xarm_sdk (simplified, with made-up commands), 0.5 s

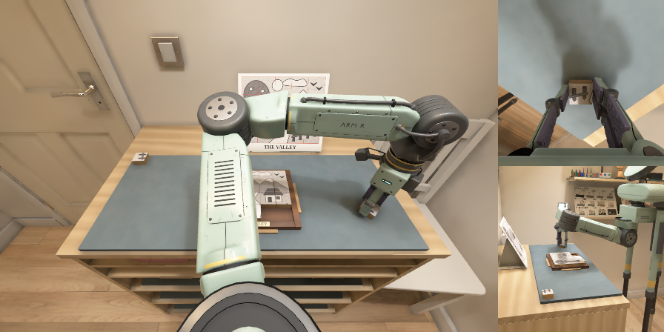R 529 -315 41, 0 0 -100, 70 -72 0, 39. Base. Head 0 45. Camera 237 0 468, 71 0 -70, 0 -100 0
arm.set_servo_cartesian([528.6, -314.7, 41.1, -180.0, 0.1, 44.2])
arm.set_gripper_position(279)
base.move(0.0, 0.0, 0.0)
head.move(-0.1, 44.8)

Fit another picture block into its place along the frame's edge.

arm.set_servo_cartesian([528.7, -313.7, 59.7, -180.0, 0.1, 44.5])
arm.set_gripper_position(220)
base.move(0.0, 0.1, 0.0)
head.move(-0.1, 44.9)
